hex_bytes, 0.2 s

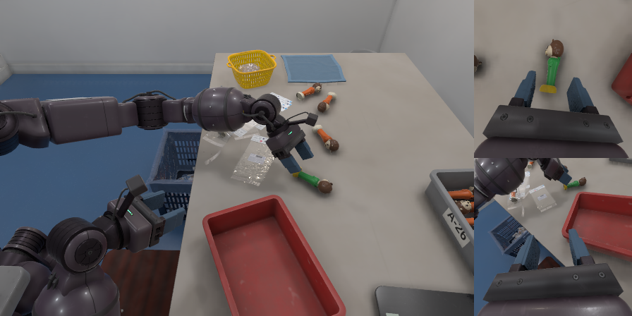R -147 489 347, 62 41 67, 73 0 -68, 52. L 166 591 574, 55 70 -45, -63 0 -78, 56. Camera 655, -1 71 71, 100 2 0

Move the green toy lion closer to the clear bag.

8008008008008008007188037EF800800800800669
